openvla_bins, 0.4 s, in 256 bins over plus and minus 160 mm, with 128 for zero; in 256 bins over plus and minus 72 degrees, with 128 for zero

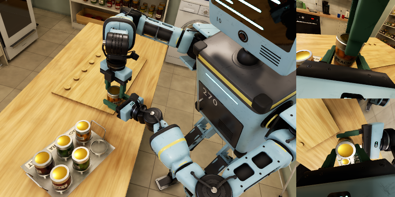R -130 -31 833, -15 70 70, 82 48 -30, 59. L -147 -3 872, -81 -39 44, 59 -50 63, 59. Base. Camera 786, 16 -70 -70

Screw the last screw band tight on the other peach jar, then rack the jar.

128 128 128 119 170 171 113 128 128 128 128 128 128 125 128 128 128
